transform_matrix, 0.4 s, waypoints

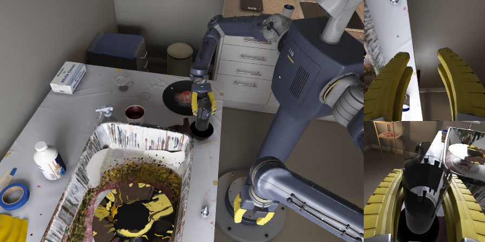R 388 -133 198, 20 96 -17, 98 -21 0, 60. L 449 400 295, 0 0 -100, -93 37 0, 46. Camera 774 647 1105, -22 -62 -75, -96 29 4
right matrix: 0.035 0.978 0.204 0.388 0.169 -0.207 0.964 -0.133 0.985 0.001 -0.173 0.198; gripper: 0.060
left matrix: -0.370 -0.929 0.002 0.449 -0.929 0.370 -0.004 0.400 0.003 -0.003 -1.000 0.295; gripper: 0.046

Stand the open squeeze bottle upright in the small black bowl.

right matrix: 0.036 0.978 0.204 0.386 0.169 -0.207 0.964 -0.133 0.985 0.000 -0.173 0.159; gripper: 0.052
left matrix: -0.370 -0.929 0.002 0.448 -0.929 0.370 -0.004 0.400 0.003 -0.003 -1.000 0.295
